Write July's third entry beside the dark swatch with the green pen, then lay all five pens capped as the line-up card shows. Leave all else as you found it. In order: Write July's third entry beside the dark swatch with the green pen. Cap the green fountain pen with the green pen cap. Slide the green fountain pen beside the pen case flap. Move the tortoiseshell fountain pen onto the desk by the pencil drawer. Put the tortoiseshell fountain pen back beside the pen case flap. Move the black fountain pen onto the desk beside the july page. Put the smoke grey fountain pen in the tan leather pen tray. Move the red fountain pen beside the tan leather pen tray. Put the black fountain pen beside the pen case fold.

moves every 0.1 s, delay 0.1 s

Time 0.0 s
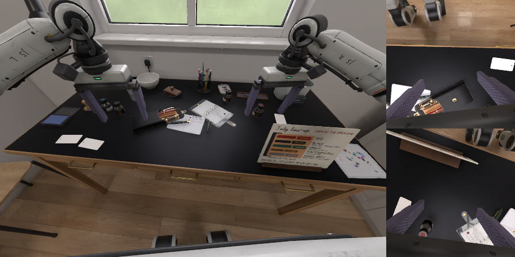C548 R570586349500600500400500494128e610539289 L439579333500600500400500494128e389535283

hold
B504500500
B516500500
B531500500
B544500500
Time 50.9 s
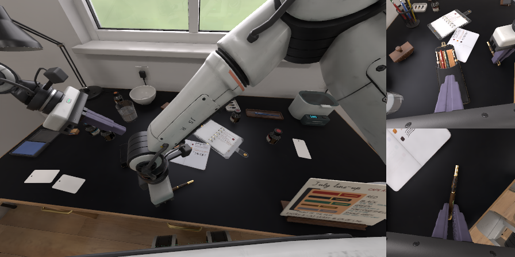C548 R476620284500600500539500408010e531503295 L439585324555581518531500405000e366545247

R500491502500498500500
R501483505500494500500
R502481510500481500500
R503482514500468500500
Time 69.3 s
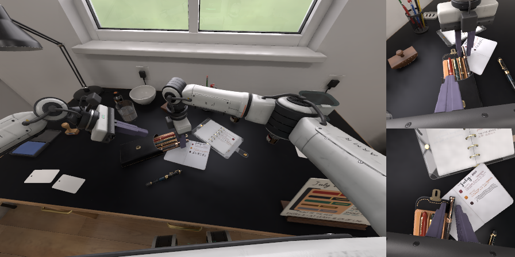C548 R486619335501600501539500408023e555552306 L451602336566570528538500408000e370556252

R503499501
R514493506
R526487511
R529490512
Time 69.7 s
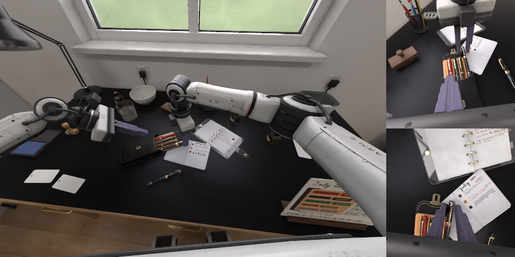C548 R491617337501600501539500408022e558551306 L451602336566570528538500408000e370556252

R525496509
R515503499
R505507489
R494507488
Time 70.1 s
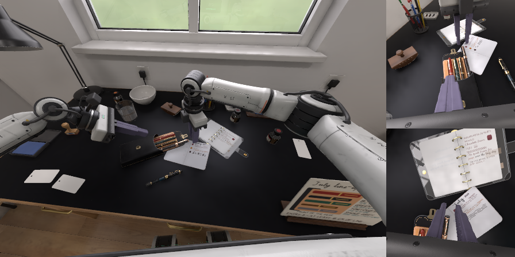C548 R500616338501600500539500408022e567550306 L451602336566570528538500408000e370556252

R485504491
R481502492
R481501492
R482501492
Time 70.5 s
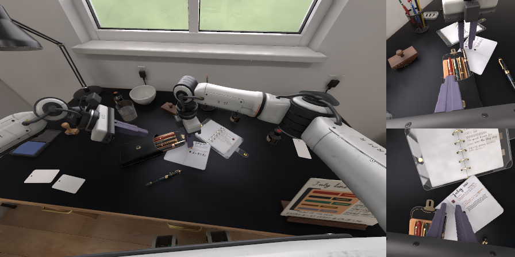C548 R493618334501600500539500408022e563552306 L451602336566570528539500408000e370556252

R483501493
R487500495
R493500497
R497500499
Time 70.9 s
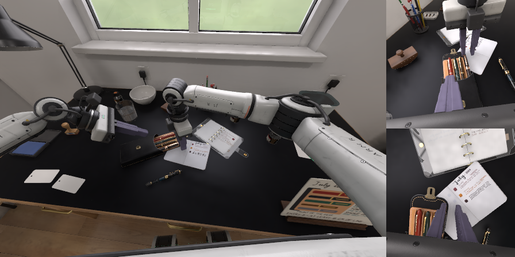C548 R487618331501600500539500408022e557552306 L451602336566570528539500408000e370556252

hold
hold
hold
hold
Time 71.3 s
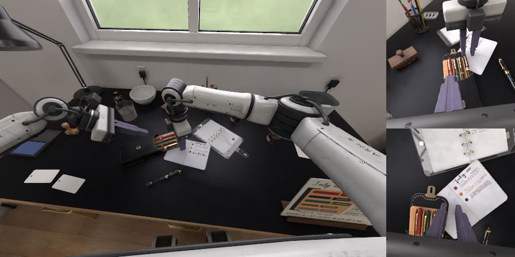C548 R486618331501600500539500408022e557552306 L451602336566570528538500408000e370556252

R504494501 L505504502
R506489505 L510508504
R500490519 L514509506
R493495533 L516508507
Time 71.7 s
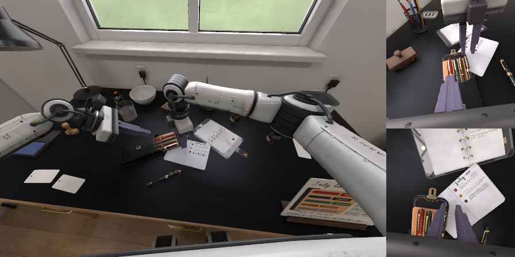C548 R488615333501600501539500408022e558551306 L454604337566570528538500408000e371557253

R489496538 L514507507
R489497536 L512506505
R493498522 L507503503
R497499508 L502500501500500500500
